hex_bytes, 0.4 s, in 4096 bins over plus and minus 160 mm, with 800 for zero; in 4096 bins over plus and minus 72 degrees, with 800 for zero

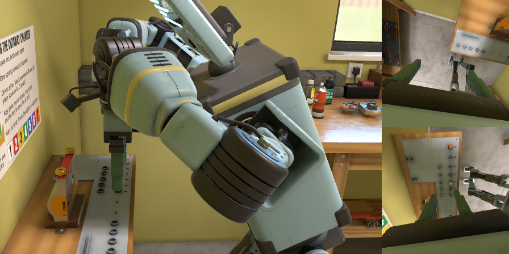R -223 389 1208, -1 100 -1, 96 2 30, 40. L -118 341 705, -1 100 0, -11 0 99, 110. Base. Camera 608, 2 34 94, 100 -4 0

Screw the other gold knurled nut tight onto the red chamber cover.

89A8947FB800800800A09800800800800800800000800800800
